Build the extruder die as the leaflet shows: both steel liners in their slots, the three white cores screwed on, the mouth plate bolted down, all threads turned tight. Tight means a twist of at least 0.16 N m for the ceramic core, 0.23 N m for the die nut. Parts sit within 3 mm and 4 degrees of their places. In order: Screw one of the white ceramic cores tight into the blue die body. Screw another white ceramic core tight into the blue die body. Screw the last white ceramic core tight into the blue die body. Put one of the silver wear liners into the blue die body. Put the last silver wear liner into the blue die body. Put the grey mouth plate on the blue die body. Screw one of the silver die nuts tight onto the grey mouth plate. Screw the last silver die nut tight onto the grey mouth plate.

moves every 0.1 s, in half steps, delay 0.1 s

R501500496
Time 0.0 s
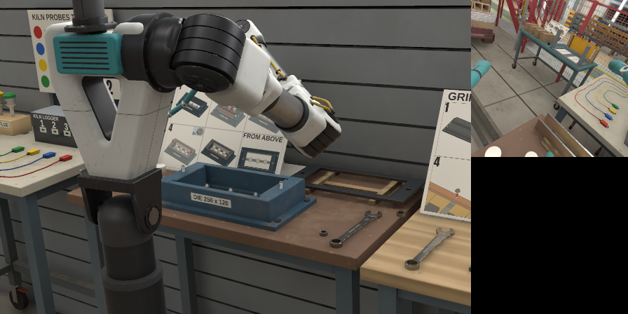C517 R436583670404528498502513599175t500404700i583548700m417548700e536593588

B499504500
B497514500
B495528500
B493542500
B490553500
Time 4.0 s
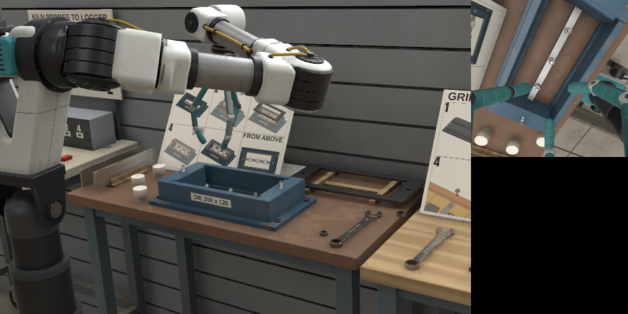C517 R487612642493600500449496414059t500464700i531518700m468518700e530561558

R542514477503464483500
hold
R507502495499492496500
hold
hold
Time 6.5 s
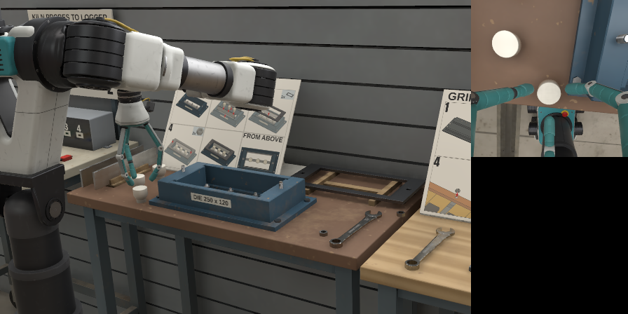C517 R429636655500600500553500415050t500468700i527516700m473516699e505571600

hold
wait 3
R501500494
hold
hold
hold
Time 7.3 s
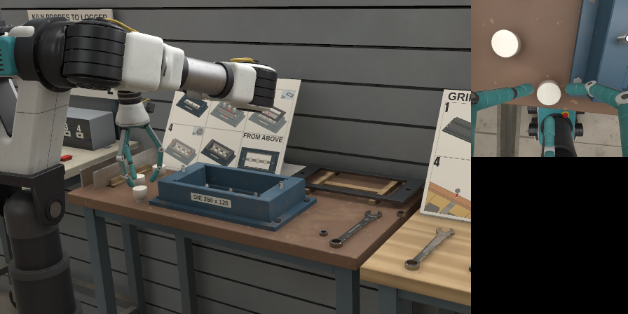C517 R429636654500600500553500415050t500468700i527516700m473516699e506571600

hold
R501508496
R499518496
R499526496
R500528498
R500528498
R500526498
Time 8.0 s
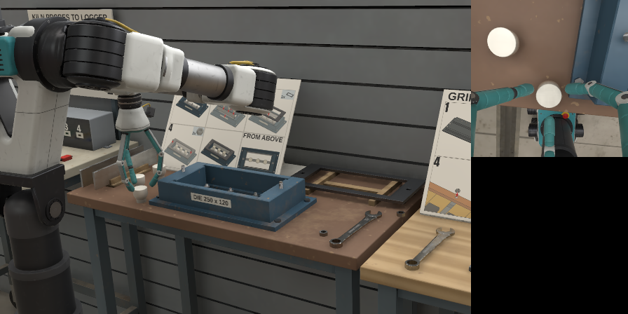C517 R429640654500600500553500415050t500468700i527516700m473516699e505573599

hold
hold
R501504496
hold
hold
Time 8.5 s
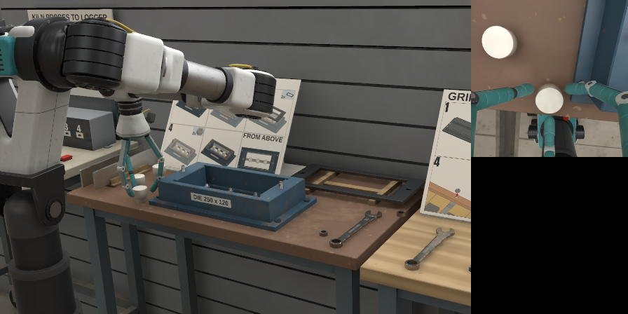C517 R429643654500600500553500415050t500468700i527516700m473516699e505574599

hold
Rt500507500i494497500m505497500
Rt500512500i489494500m510494500
Rt500503499i497498499m502499500
Rt500505498i493496497m507496498
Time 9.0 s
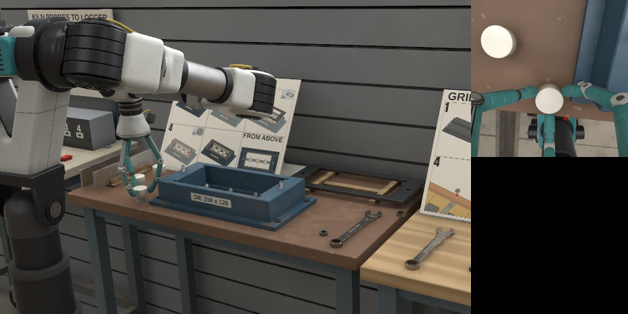C517 R429643654500600500553500415036t500476700i521513700m479512700e505574599

Rt500509496i489493495m510494496
R500498498t500511497i487492496m512493496
Rt500506499i492495498m507496498
hold
hold
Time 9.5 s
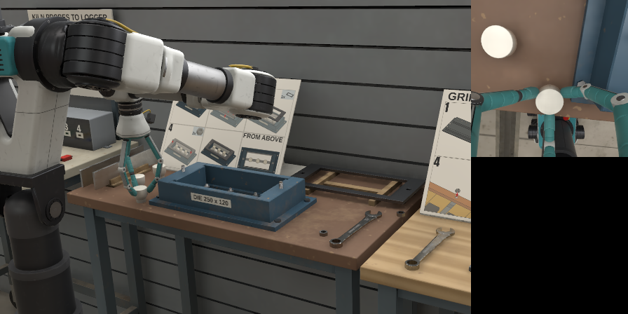C517 R429643654500600500553500415033t500477699i520512699m480511699e505574599

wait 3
R502490498
R502472498
R502444498
R503412495
R520394490500504498500
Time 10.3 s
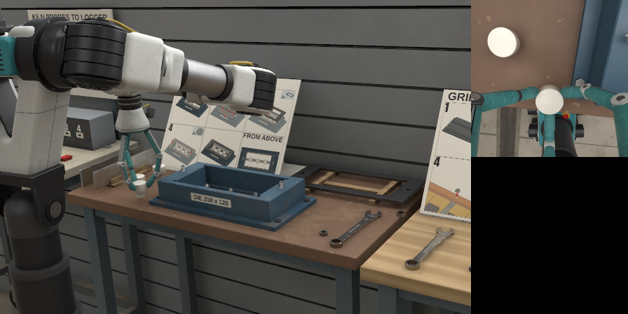C517 R429636654500600500553500415033t500477699i520512699m480511699e506571600

R549394480500510500500t500508498i490493497m509495498
R586416471500514500500t500509497i489492496m510495497
R615450461500520500500t500510497m511494496
R632478454498522500500i488492496
R638492453498524500500t500509498
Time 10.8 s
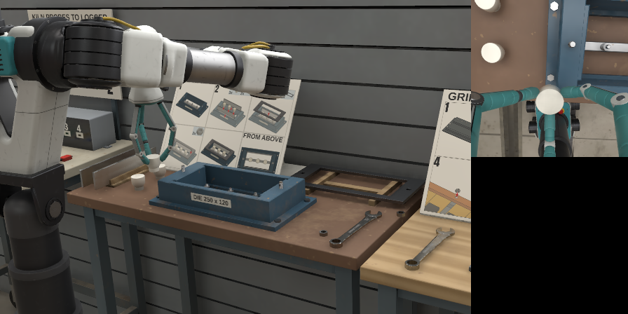C517 R445621649500600500544500410032t500478698i520512699m481512698e517562589

R639498452500524500500
R641498452500524498500
R641500450500524498500
R641500452498524498500
R639500452500524500500
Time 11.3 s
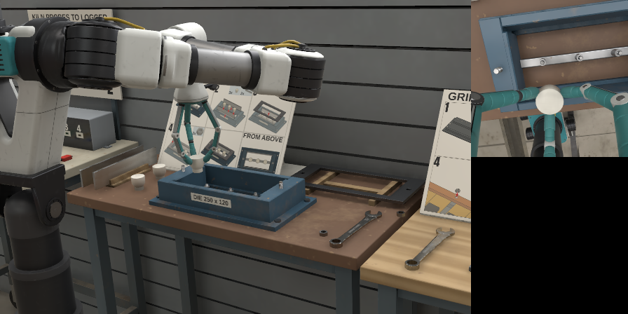C517 R474621640500600500528500404032t500477699i520512699m481511698e529559564

R639498452500524500500
R634508454500522498500
R624526457500520498500
R597546467500516498500
R563558478
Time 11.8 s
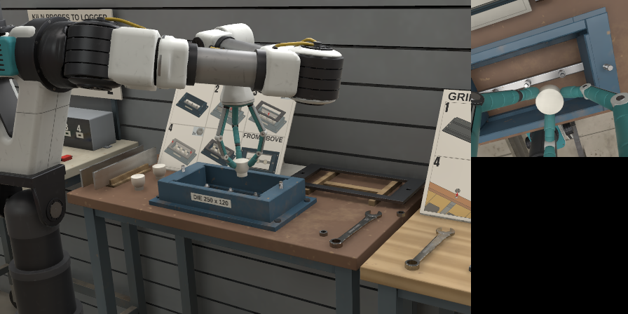C517 R500624631500600500513500401032t500477699i520512699m481511698e533556543

R530550486
R511532494
hold
R502504498502502500500
hold
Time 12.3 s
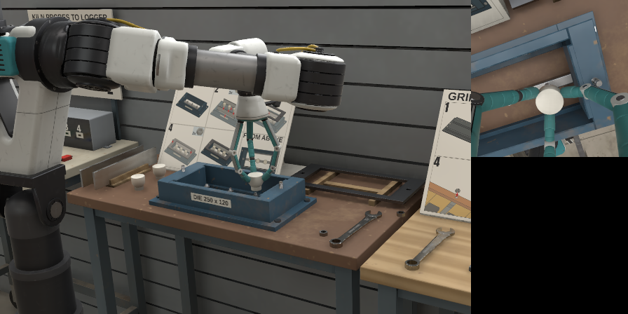C517 R504631630501600500511500401032t500477699i520512699m481511698e532558541

hold
R498504498
R498512500
R498518500
R500520500500502500500
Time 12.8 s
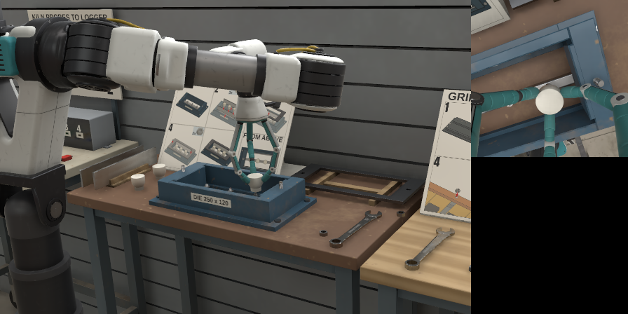C517 R504632630500600500510500401032t500477699i520512699m481511698e532558541

R500514498500512500500
R500506498500524500500
R502502498500546500500e499500516
R502502498500568500500
R502502498500596500500
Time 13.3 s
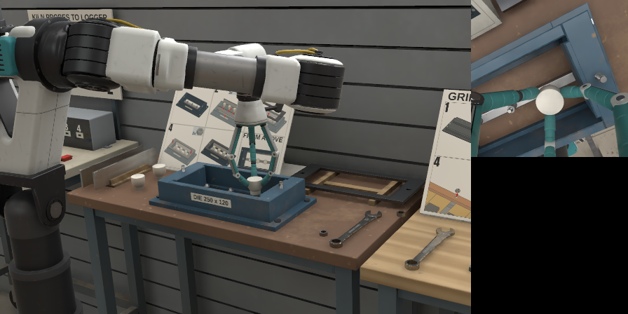C517 R503634631500600500489500401032t500478699i520512699m481512698e532559541

R502502498500616500500
R502502498502630500500m510493497
R502502498502636500500
R502502498502638500500
R502502498500638500500e497512515
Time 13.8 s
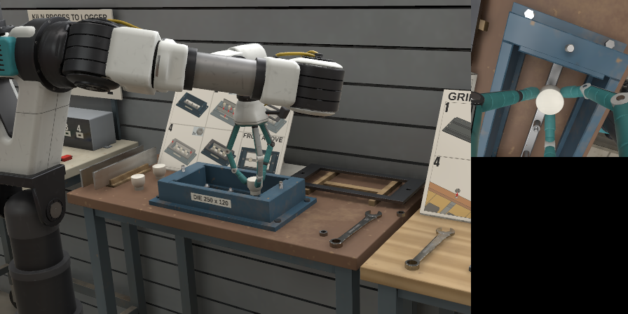C517 R504634631501600500416501446032t500478699i520512699m481512698e532561541

R502502498500638500500
R499502496500638500500
R499502496500638500500
R499502496500638500500
R499502496500638500500e498510511
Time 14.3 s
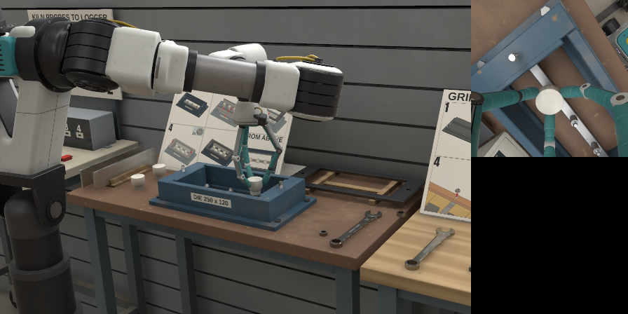C517 R504634631501600500408501539032t500477699i520511699m481511698e531563541

R499502496502638500500
R499502496502638500500
R499502496502640500500
R499502496500640502500
R499502496500638502500
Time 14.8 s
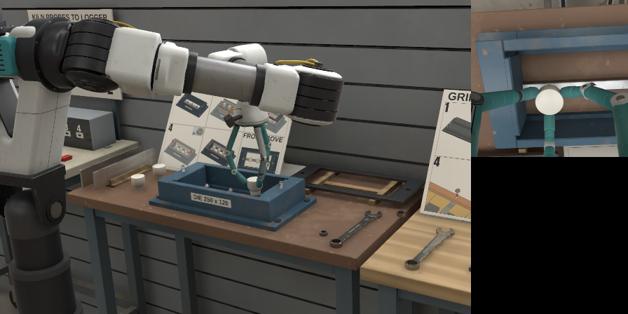C517 R504634631501600500481500598032t500477699i519512699m480511698e531564541

R500502498500638502500e496512513
R500502498500638500500
R500502498500638500500
R500502498502638500500
R500502498502638500500
